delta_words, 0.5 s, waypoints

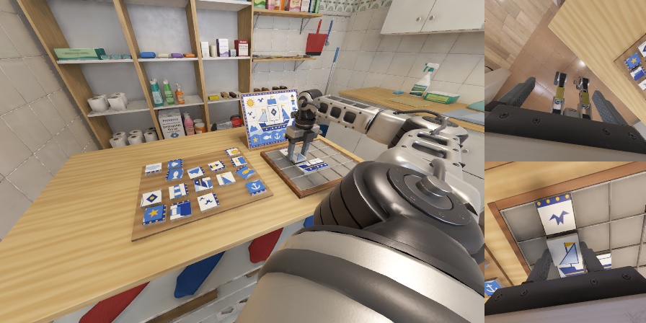R 215 350 533, 0 100 0, 93 0 38, 54. L -354 145 7, 0 100 0, 62 0 79, 110. Base. Head -52 36. Camera 391, 0 58 81, 100 0 0

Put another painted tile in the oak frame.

R down 11 tipaway 0 open 12 L right 0 B500500500
